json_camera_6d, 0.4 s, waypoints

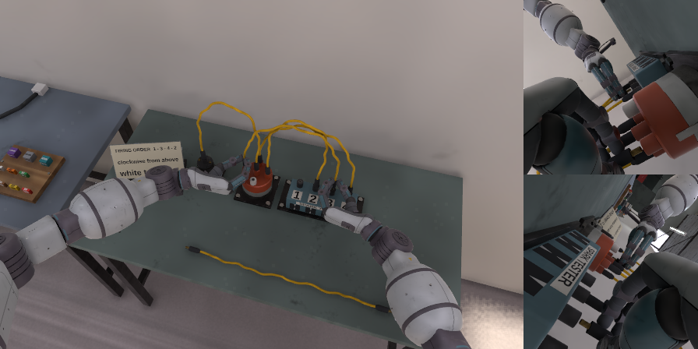R 220 33 1193, -5 -83 55, -100 6 -1, 7, tips 22 43 154, 34 72 155, 11 68 155. L -60 -37 1227, 69 -62 39, -73 -55 42, 7, tips 21 -42 153, 34 -71 154, 11 -68 155. Camera 1149, -2 -56 -83
{"right": {"position": [0.220, 0.033, 1.193], "rotation": [0.025, 0.552, 0.834, -0.998, 0.057, -0.008], "gripper": 0.007, "thumb": [0.022, 0.043, 0.154], "index": [0.034, 0.072, 0.155], "middle": [0.011, 0.068, 0.155]}, "left": {"position": [-0.060, -0.037, 1.227], "rotation": [0.044, 0.567, 0.823, -0.727, -0.547, 0.415], "gripper": 0.007, "thumb": [0.021, -0.042, 0.153], "index": [0.034, -0.071, 0.154], "middle": [0.011, -0.068, 0.155]}}

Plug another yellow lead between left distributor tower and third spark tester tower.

{"right": {"position": [0.220, 0.036, 1.200], "rotation": [0.025, 0.552, 0.833, -1.000, 0.021, 0.016], "gripper": 0.000, "thumb": [0.025, 0.071, 0.143], "index": [0.032, 0.060, 0.150], "middle": [0.008, 0.054, 0.148]}, "left": {"position": [-0.060, -0.033, 1.233], "rotation": [0.043, 0.568, 0.822, -0.696, -0.573, 0.432], "gripper": 0.000, "thumb": [0.024, -0.070, 0.143], "index": [0.031, -0.060, 0.150], "middle": [0.008, -0.055, 0.148]}}
